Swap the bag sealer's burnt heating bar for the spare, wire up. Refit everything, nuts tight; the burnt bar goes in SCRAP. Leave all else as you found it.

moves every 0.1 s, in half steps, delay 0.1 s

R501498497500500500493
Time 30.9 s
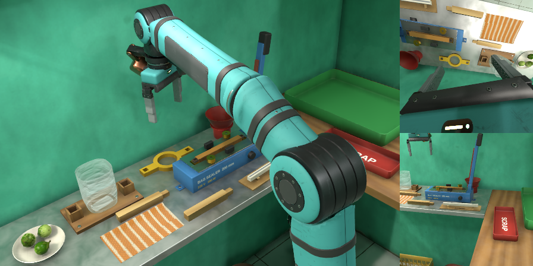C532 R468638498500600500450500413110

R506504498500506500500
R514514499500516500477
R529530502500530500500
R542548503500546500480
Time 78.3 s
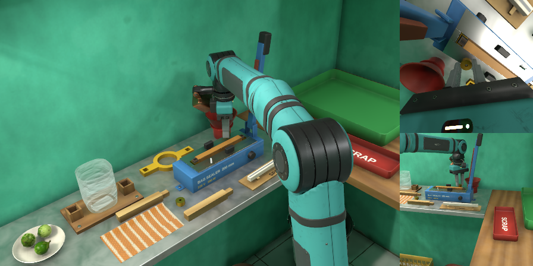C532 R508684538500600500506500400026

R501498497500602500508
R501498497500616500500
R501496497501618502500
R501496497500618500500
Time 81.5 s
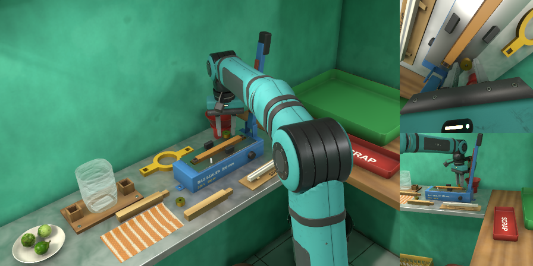C532 R508685539500600499401500484026

R501496497500382500500
R501496497500382500500
R501496497500382500493
R501496497500382500504
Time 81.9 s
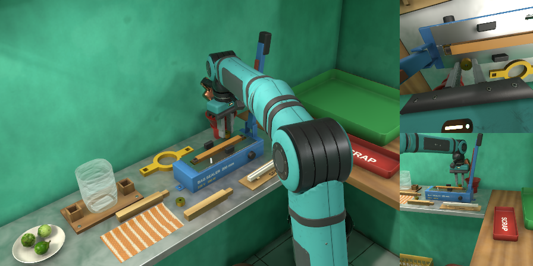C532 R508685539500600500440500420026

R501496497500382500500
R501496497500396500500
R501496497500466500500
R501496497500544500510
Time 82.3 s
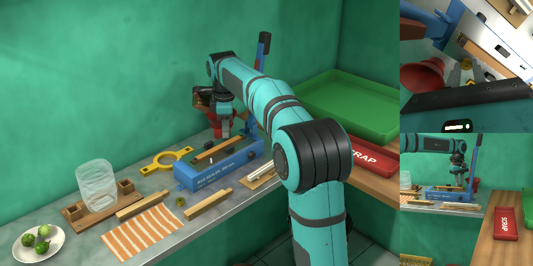C532 R508685538500600500501500400026

R501496497500596500507
R501498497500612500500
R501498497500614500500
R501496497500614500500
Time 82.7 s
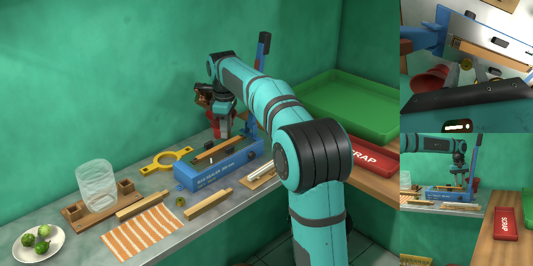C532 R508685538500600500450500413033

R501496497500614500500
R501496497502614499500
R501498497502614499500
R499496498502606499500
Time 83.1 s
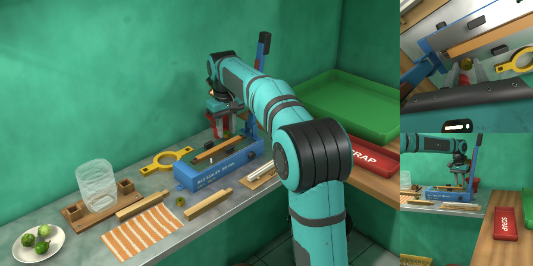C532 R508685539500600500408500461033

R499496498500572500500
R501496497500534500500
R501498497
hold
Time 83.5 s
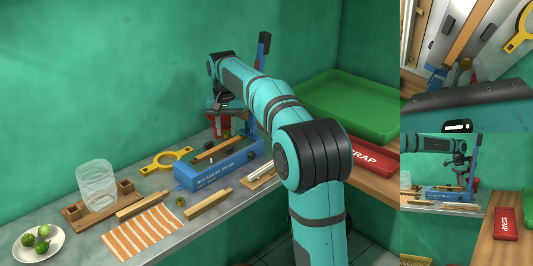C532 R508685539500600500401500511033

hold
R501496497500458500487
R501496497500418500500
R501496497500390500500
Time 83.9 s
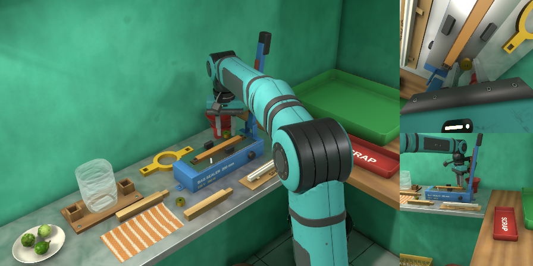C532 R508685539500600500400500504032

R501498497500386500500
R501498497500386500500
R501498497500386500493
R501498497500386500504
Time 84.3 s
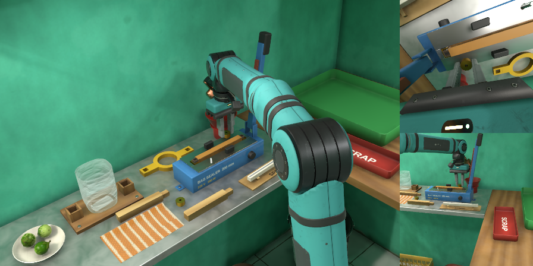C532 R508685539500600500429500430026

R501498497500386500500
R501498497500388500500
R501498497500400500500
R501498497500470500500
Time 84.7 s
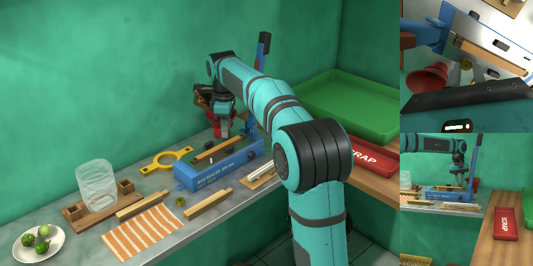C532 R508685538500600500494500400026

R501498497500548500510
R501498497500602500507
R501496497500616500500
R501496497500618500500
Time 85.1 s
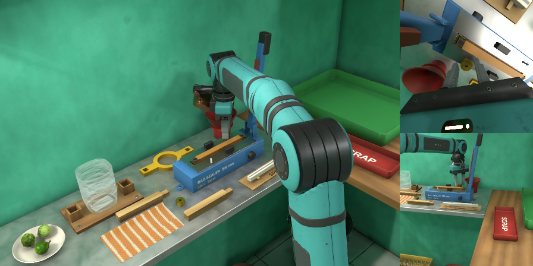C532 R508685539500600500475500403035

R501496497500618500500
R501496497500618500500
R501496497502618499500
R501496497502618499500
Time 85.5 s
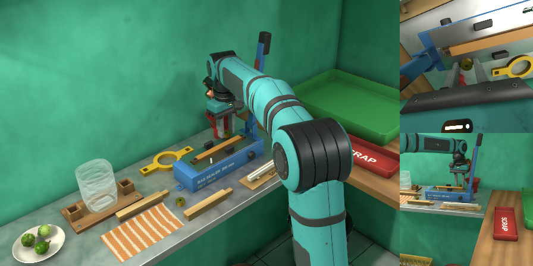C532 R508685539500600499410500456033

R499496496502604499500
R499498498500534500500
R499498498500452500487
R501498497500398500500
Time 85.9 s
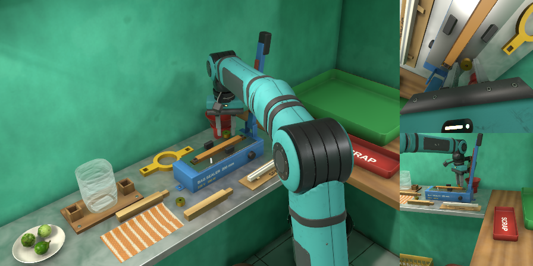C532 R508685538500600500400500501031

R501496497500382500500
R501496497500382500500
R501496497500382500494
R501496497500382500500
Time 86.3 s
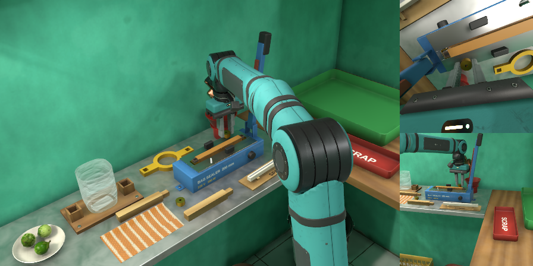C532 R508685538500600500426500433026

R501496497500382500500
R501496497500382500500
R501496497500396500500
R501498497500468500500
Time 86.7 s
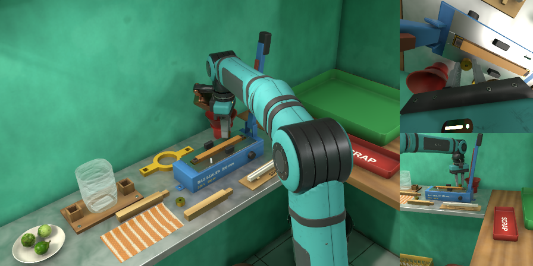C532 R508685538500600500493500400026

R501498497500548500510
R501498497500602500507
R501496497500616500500
R501496497500618500500
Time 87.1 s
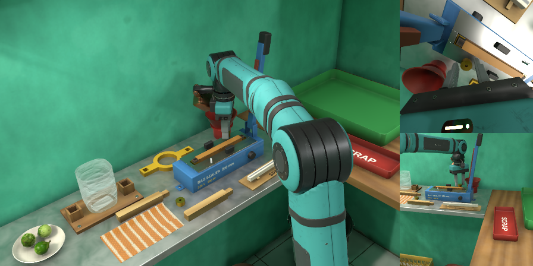C532 R508685538500600500465500406033

R501496497500618500500
R501498497502618499500
R499496498502618499500
R499496498502618499500
